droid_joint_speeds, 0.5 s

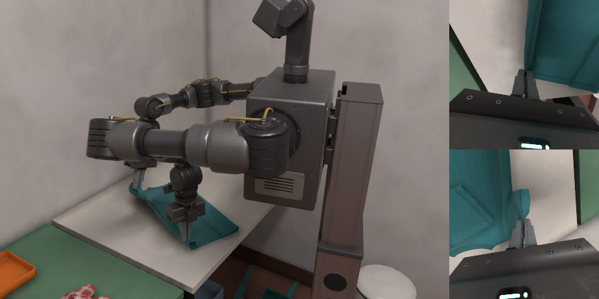R joints 79 18 -86 79 -71 -9 173, 596 -73 99, 12 27 -96, 39 87 30, 5. L joints 87 3 -118 124 -71 -18 -10, 338 82 47, 3 4 -100, -62 -78 -5, 4. Torso joints 750. Base. Camera -73 954 764, 28 -87 -40, -95 -31 1

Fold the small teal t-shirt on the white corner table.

[-0.25, 0.51, 0.25, 0.59, 0.29, -0.10, -0.07, 0.95, 0.12, -0.34, -0.12, 0.01, -0.05, 0.06, 0.36, 0.94, 0.000, 0.000, 0.000, 0.000]
